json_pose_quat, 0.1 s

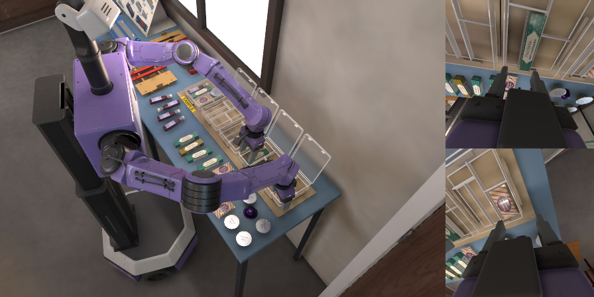R 560 -337 75, 8 2 -100, 10 -99 -1, 67. L 502 -118 69, -16 -5 -99, 30 -95 0, 50. Base. Camera 216 -845 1186, 14 56 -81, 97 -26 -1
{"right": {"position": [0.560, -0.337, 0.075], "rotation": [0.009, -0.998, -0.050, -0.042], "gripper": 0.067}, "left": {"position": [0.502, -0.118, 0.069], "rotation": [0.013, 0.985, 0.151, -0.082], "gripper": 0.050}, "base": [0.000, 0.000, 0.000]}

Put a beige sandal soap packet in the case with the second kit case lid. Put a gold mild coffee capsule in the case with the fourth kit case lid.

{"right": {"position": [0.508, -0.380, 0.072], "rotation": [0.002, -0.998, 0.059, -0.009]}, "left": {"position": [0.457, -0.121, 0.065], "rotation": [0.026, 0.975, 0.141, -0.168]}}
